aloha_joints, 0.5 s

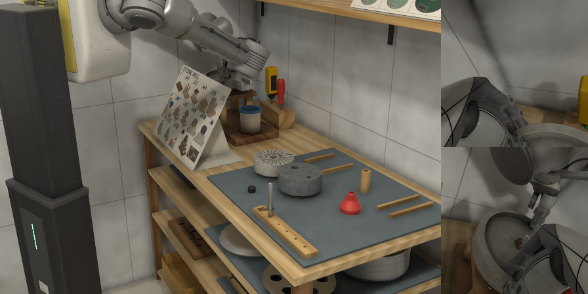R joints 57 21 -62 87 33 -65 47, 711 53 1020, 1 1 -100, 88 47 1, 7, tips 16 38 134, 23 60 136, 8 61 135, -11 46 60. L joints 79 31 -102 60 56 -35 99, 881 131 1018, 9 -27 -96, -95 -32 0, 6, tips 16 -36 134, 29 -59 135, 10 -59 134, -11 -47 60. Torso joints 886. Base. Camera -758 -1212 1520, 70 61 -37, 65 -76 -3
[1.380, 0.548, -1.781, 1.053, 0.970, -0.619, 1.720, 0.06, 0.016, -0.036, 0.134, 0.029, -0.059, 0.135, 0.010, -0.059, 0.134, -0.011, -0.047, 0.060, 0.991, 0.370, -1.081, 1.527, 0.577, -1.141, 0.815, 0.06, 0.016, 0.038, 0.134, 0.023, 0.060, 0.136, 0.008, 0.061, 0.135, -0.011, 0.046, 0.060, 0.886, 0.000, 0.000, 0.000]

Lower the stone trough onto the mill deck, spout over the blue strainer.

[1.364, 0.542, -1.778, 1.043, 0.952, -0.609, 1.721, 0.00, 0.018, -0.079, 0.111, 0.021, -0.039, 0.124, 0.006, -0.045, 0.126, -0.011, -0.047, 0.060, 0.978, 0.366, -1.086, 1.516, 0.565, -1.127, 0.812, 0.00, 0.018, 0.079, 0.111, 0.022, 0.043, 0.127, 0.005, 0.042, 0.124, -0.011, 0.045, 0.061, 0.887, 0.000, 0.000, 0.001]
